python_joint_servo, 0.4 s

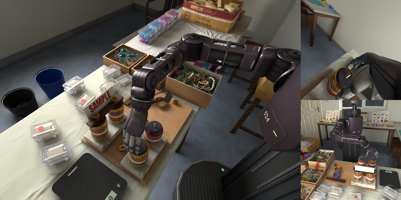R joints 83 28 -88 87 103 -54 -18, 509 32 176, -12 6 -99, 29 96 2, 79, tips 13 -6 104, 18 85 106, 3 84 106, -11 86 102, -23 84 88. Torso joints 639. Base. Camera 497 326 693, -1 -68 -73, -99 -7 8
arm.servo_j([1.454, 0.488, -1.531, 1.515, 1.793, -0.946, -0.319])
arm.gripper.move(0.079)
arm.move_thumb(0.013, -0.006, 0.104)
arm.move_index(0.018, 0.085, 0.106)
arm.move_middle(0.003, 0.084, 0.106)
arm.move_ring(-0.011, 0.086, 0.102)
arm.move_little(-0.023, 0.084, 0.088)
torso.move(0.639)
base.move(0.000, 0.000, 0.000)

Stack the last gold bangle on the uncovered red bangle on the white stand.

arm.servo_j([1.478, 0.755, -1.503, 1.681, 1.886, -1.014, -0.419])
arm.gripper.move(0.078)
arm.move_index(0.018, 0.085, 0.105)
arm.move_middle(0.003, 0.085, 0.105)
arm.move_little(-0.023, 0.085, 0.088)
torso.move(0.637)
